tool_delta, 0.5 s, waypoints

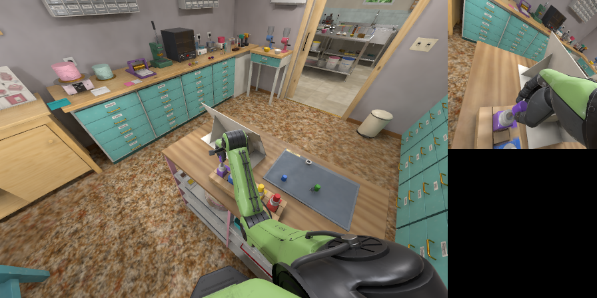R -10 535 463, 0 100 -1, -31 1 95, 16, tips 14 31 124, 24 61 125, 5 62 125, -11 43 56. Base. Head -17 46. Camera 709, 0 72 70, 100 0 0

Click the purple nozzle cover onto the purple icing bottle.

R501498512499500500485t502519494i499490496m500491496r500500500 B500500500
